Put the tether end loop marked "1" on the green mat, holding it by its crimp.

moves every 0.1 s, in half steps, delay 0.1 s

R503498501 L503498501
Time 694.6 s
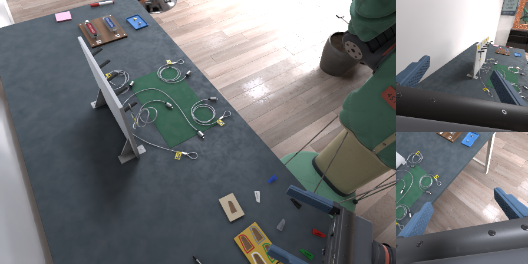C557 R555607520432573507513503599110e585502410 L537600274414507550550521584110e660691215

L503496501e509488488
Le527464464
Le538448451
Le539442450
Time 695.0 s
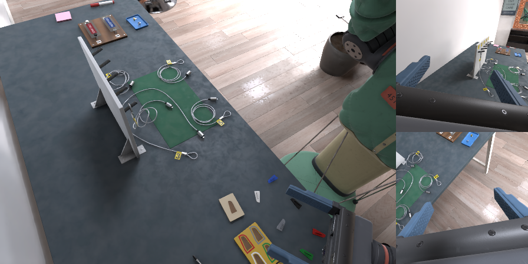C557 R555607520432573507513503599110e585502411 L537600274414507550550521584110e666683208

Le539440452
Le536438456
Le534438460
Le531442467
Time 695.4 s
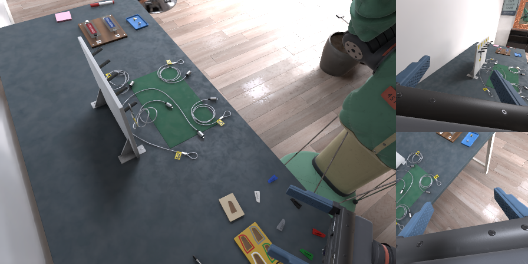C557 R555607520432573507513503599110e585502410 L537600274414507550550521584110e674670198

Le528438469
Le525440473
Le525442475
Le521440477
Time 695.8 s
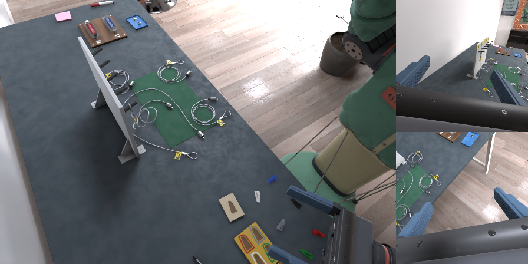C557 R555607520432573507513503599110e585502410 L537600274413507550550521584110e679659193

Le519444481
Le513460487
hold
hold
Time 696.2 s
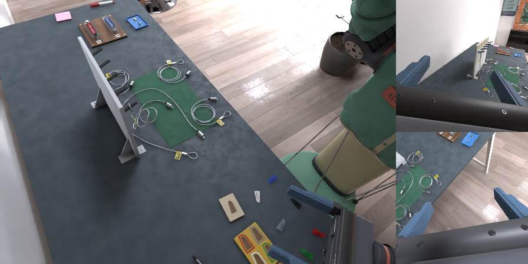C557 R555607520432573507513503599110e585502411 L537600274414507550550521584110e684647189

hold
L483500522500500500493
L465506545501502497481
L447516566502502496500e415520527
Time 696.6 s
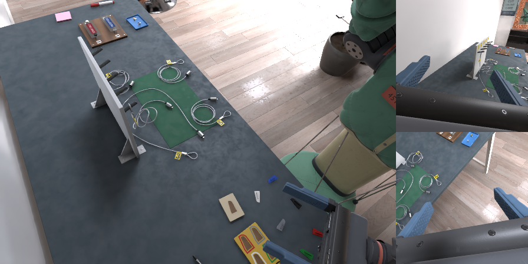C557 R556607520432573507514503599110e585502411 L535601277414507550550520584110e682647189

L435524578503502493475e403524534
L436530582503502493500e401530542
L437532581502502496488e408532545
L439540580502502496500
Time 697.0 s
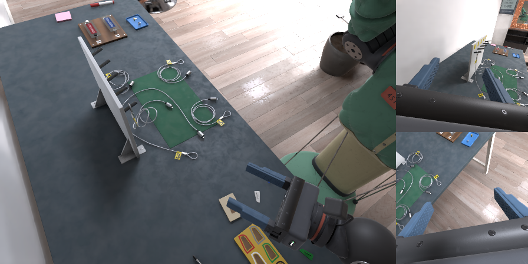C557 R555607520432573507513503599110e585502410 L519608295415510552553516583067e657654199

R504496500 L441542576503502493487
L443544575503502493500
L442546574502502496488e429534556
L440548575504502495500e432530557
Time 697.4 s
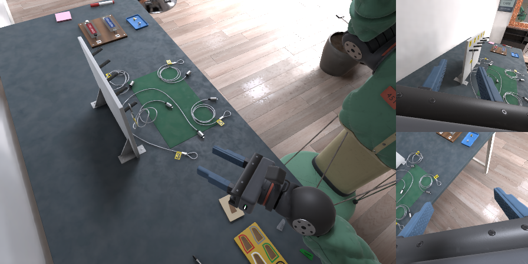C557 R555607520432573507514503599110e585502410 L505618312417513554555512582042e640662211

L443546571503502493488
L443550571503502493500
L444548570502502496490
R504496500 L444550570502502496500e443522564
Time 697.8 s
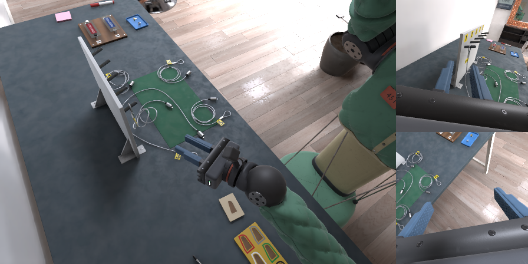C557 R555608520432573507514503599110e585502410 L493628326418515556557508582020e630667221

L440550570504502495500e443516564
L439546568504502495500e442512566
L439546568503502493500
L443536559
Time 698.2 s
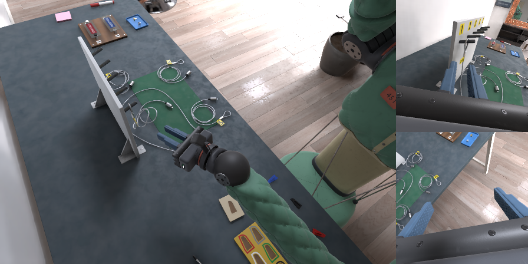C557 R555607520432573507514503599110e585502410 L479640342420517558559503580020e618671234

L451528549502500496500
L461518536
L471508525501500497500
R503496498 L487502513e482486516
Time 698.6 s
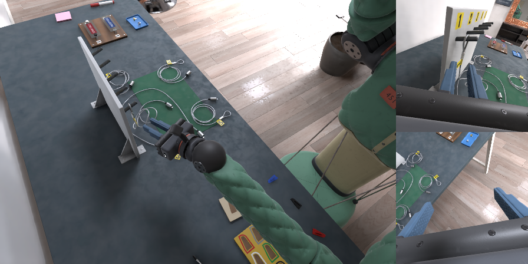C557 R555608520432573507513503599110e585502410 L468646352421518559560501580020e609672247

hold
hold
hold
L503496501
hold
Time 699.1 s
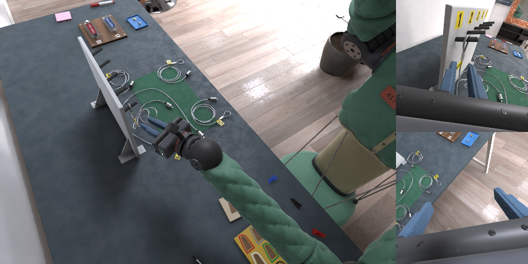C557 R555607520432573507514503599110e585502410 L467646353421519559560500580020e607671248

L504494500
hold
R504496500 L504494500
hold
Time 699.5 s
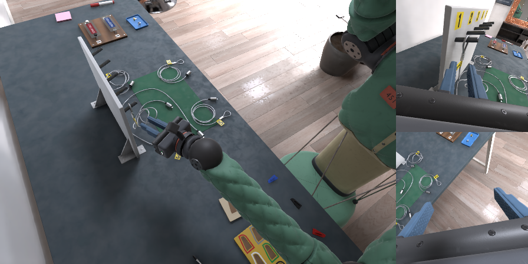C557 R555607520432573507513503599110e585502410 L467646354421519559560500580020e607671248

hold
hold
L484502517501502502500
L468506532501504502500
L461508536
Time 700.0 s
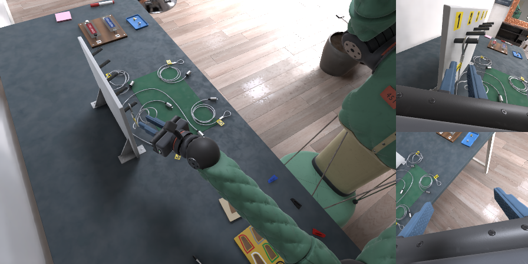C557 R555607520432573507514503599110e585502410 L463647357422518560561500579020e604669252

L464504529
L473504524
L481502519
L489500509
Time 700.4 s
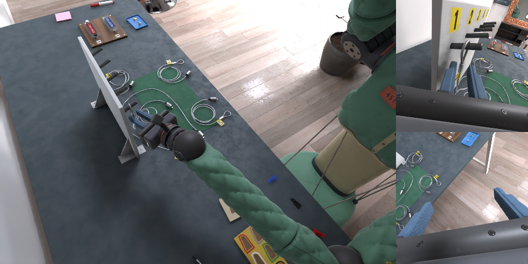C557 R555608520432573507513503599110e585502410 L456649362422518560561500579020e600668257

L495498508
hold
L503496501
hold
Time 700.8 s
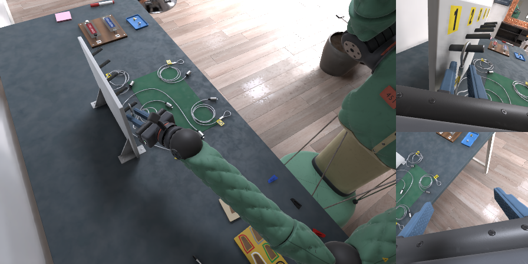C557 R555607520432573507513503599110e586502410 L455649364422518560561500579020e598667260

L504496500500500500480
hold
hold
L503496501
hold
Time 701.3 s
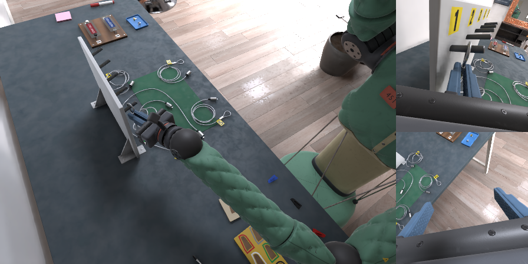C557 R555607520432573507513503599110e585502410 L455649364422518560561500579005e598667260

hold
hold
hold
hold
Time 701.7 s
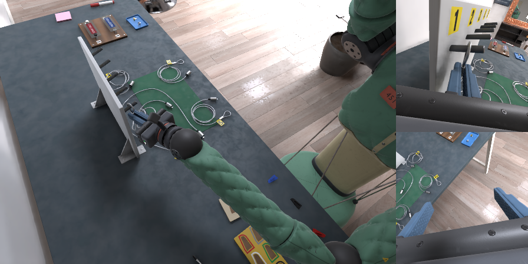C557 R555607520432573507513503599110e585502410 L455649364422518560561500579005e598667260

hold
hold
hold
hold
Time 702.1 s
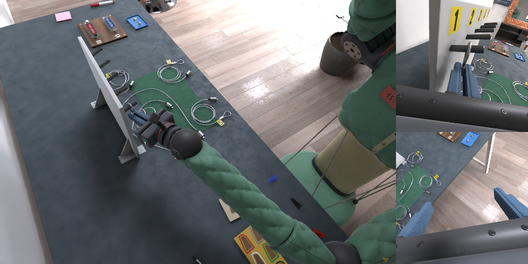C557 R555607520432573507513503599110e585502410 L455649364422518560561500579005e598667260

hold
L509492504
L514488508
L525482513
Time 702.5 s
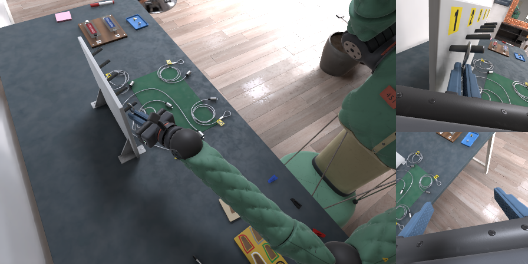C557 R555608520432573507513503599110e585502410 L455649364422518560561500579005e598668260

L532478518e501504502
L543476523e504510502
L547478527498502501500e504510502
L549484533491512501500
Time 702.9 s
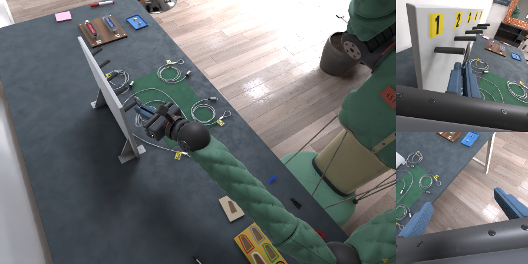C557 R555607520432573507513503599110e586502410 L463645369422518560561500579005e600671259

L545490538485524502500
L546498544480532503500
L544508548480532503500
L541514555480532503500
